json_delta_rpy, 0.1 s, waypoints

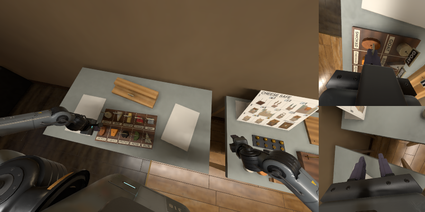R 408 -374 215, 49 -17 -86, -77 -54 -34, 36. L 162 467 110, 0 0 -100, 97 23 0, 3. Base. Head 22 69. Camera 212 21 864, 34 13 -93, 37 -93 0

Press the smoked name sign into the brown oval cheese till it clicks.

{"right": {"position": {"x": 0.2, "y": 0.1, "z": 0.1}, "rotation": {"roll": 0.0, "pitch": 0.3, "yaw": -0.1}}, "left": {"position": {"x": -1.7, "y": 0.7, "z": -1.3}, "rotation": {"roll": 0.0, "pitch": 0.0, "yaw": 0.1}, "grip": 0.00}, "head": {"pan": -0.2, "tilt": 0.0}}
